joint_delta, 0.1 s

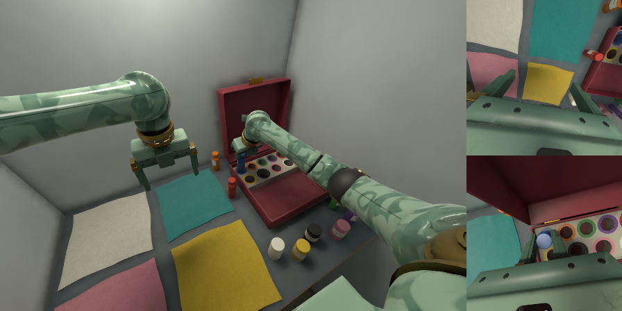R joints 49 35 -36 82 69 -96 51, 614 -302 125, 42 3 -91, 4 -100 -1, 27. L joints 106 5 -98 80 133 -102 106, 474 -27 265, 0 0 -100, 0 -100 0, 110. Torso joints 360. Camera 134 -36 607, 68 -32 -66, -43 -90 0

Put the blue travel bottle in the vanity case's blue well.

R494499499497492511495496
